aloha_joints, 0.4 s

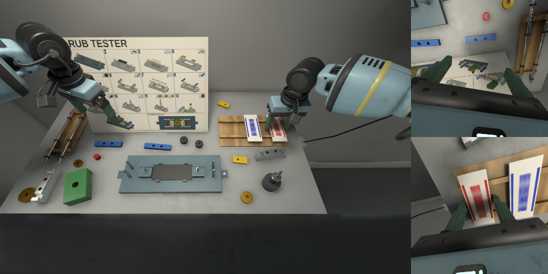R joints 106 42 -98 87 85 -77 -134, 547 -255 30, 0 0 -100, -1 100 0, 57. L joints 110 55 -89 97 -92 88 20, 519 328 120, 0 0 -100, 36 93 0, 110. Torso joints 435. Base. Head 0 56. Camera 170 0 514, 56 0 -83, 0 -100 0
[1.922, 0.965, -1.554, 1.689, -1.610, 1.544, 0.357, 1.00, 1.847, 0.729, -1.707, 1.527, 1.478, -1.345, -2.333, 0.52, 0.435, 0.000, 0.000, 0.000, 0.001, 0.976]

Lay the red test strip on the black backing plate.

[1.922, 0.965, -1.554, 1.689, -1.610, 1.544, 0.357, 1.00, 1.843, 0.729, -1.708, 1.528, 1.474, -1.340, -2.330, 0.39, 0.435, 0.000, 0.000, 0.000, 0.000, 0.975]
